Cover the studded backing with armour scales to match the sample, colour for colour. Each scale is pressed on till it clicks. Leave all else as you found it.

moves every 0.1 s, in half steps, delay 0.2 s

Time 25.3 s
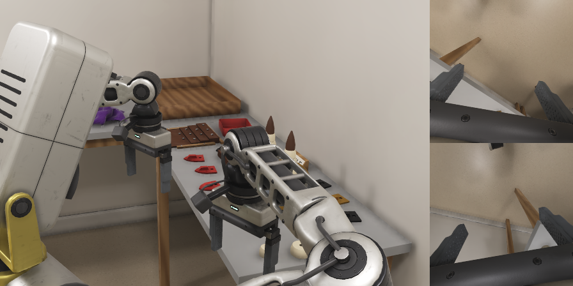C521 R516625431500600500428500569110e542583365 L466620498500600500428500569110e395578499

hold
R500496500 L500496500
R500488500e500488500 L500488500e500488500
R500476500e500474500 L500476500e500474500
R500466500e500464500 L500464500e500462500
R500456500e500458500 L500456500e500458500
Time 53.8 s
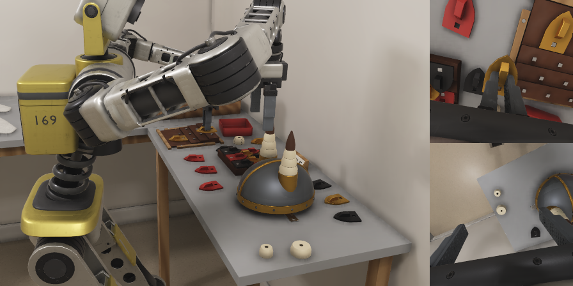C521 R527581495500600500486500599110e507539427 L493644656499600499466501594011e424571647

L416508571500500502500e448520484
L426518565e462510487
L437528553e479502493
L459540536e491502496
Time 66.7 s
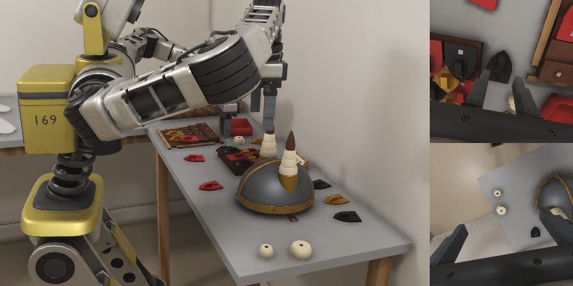C521 R527581495500600500486500599110e507539427 L512648648500600500471500596036e444569646

L502546500
L500534500
L500520500
L500510500
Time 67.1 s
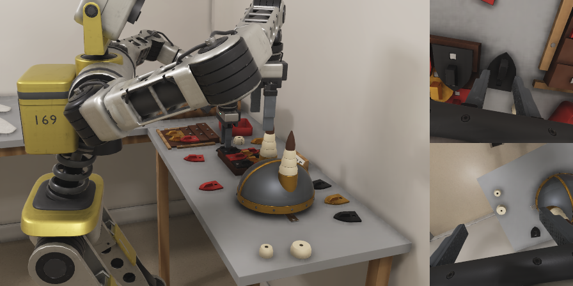C521 R527581495500600500486500599110e507539427 L513657648500600500473500596036e448571646

hold
hold
L500500500500500500464
hold
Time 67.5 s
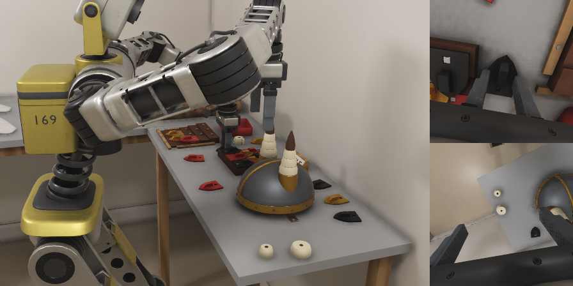C521 R527581495500600500486500599110e507539427 L513660648500600500473500596036e449571645

hold
hold
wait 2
L500476500
L498450502
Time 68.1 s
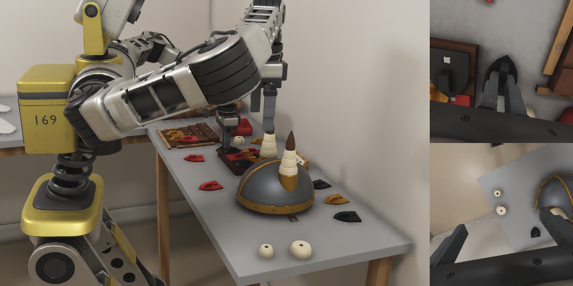C521 R527581495500600500486500599110e507539427 L513660648500600500473500596011e449571645

L485428511500498500500
L470424524
L446448541500498502500
L428478555500496502500
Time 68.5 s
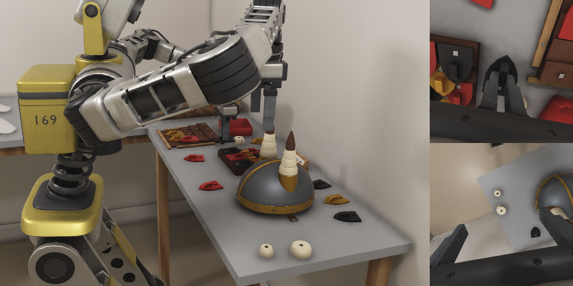C521 R527581495500600500486500599110e507539427 L511649649500600500472500596011e444570646

L418496561500496502500
L416500563500496502500
L416502563500496502500
L418504561
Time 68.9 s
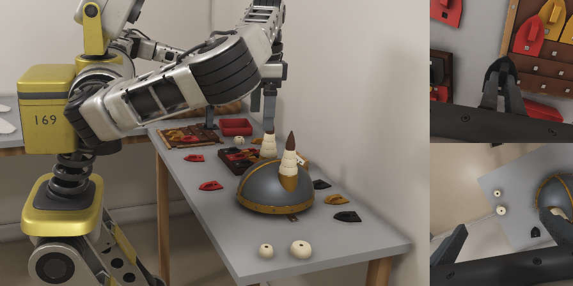C521 R527581495500600500486500599110e507539427 L495644661499600500470500595011e429570647

L428514555500496502500
L440526546e469510491
L463538528e487510495
L482544514
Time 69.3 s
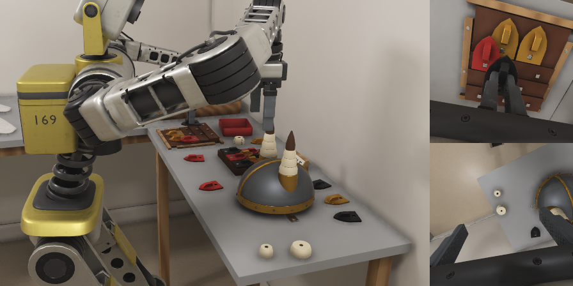C521 R527581495500600500486500599110e507539427 L479646673498600499467500594011e417572645

L495534505
L498522502
L500510500
hold
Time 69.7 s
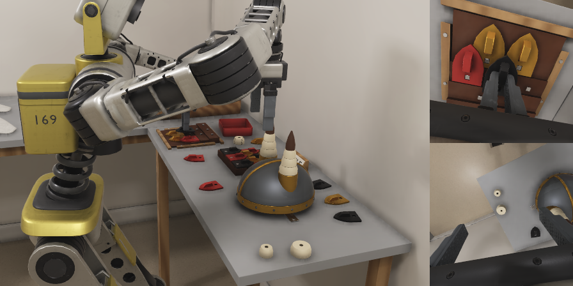C521 R527581495500600500486500599110e507539427 L475653676498600499467500594011e416573645

hold
hold
L500506498500498500500
L500510498
L500514500
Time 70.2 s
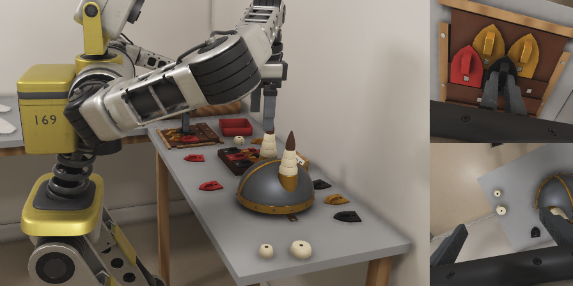C521 R527581495500600500486500599110e507539427 L475654676498600499467500594011e417573645

L500514500
L498516500
L496520499
L492528498
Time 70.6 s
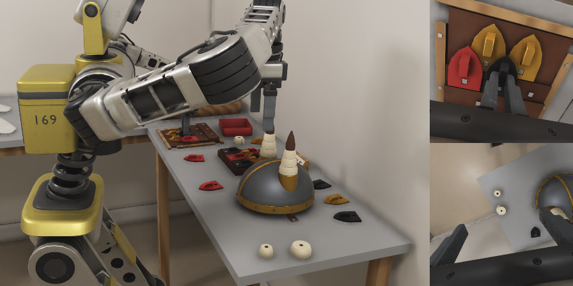C521 R527581495500600500486500599110e507539427 L475657676499600499466500594011e418573646

L490536498
hold
hold
L490536498
